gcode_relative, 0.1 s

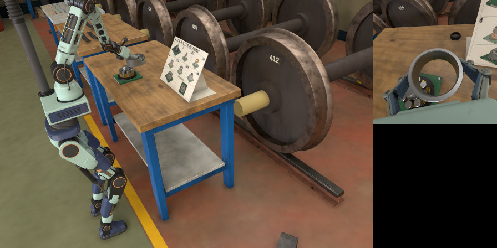R 528 292 990, 70 32 -64, 42 -91 1, 127. Base. Camera -61 -1634 1730, 35 76 -55, 87 -48 -9

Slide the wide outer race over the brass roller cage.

G91 G1 X-12.5 Y17.7 Z-4.1 A0.0 B0.0 C0.0 S116.8
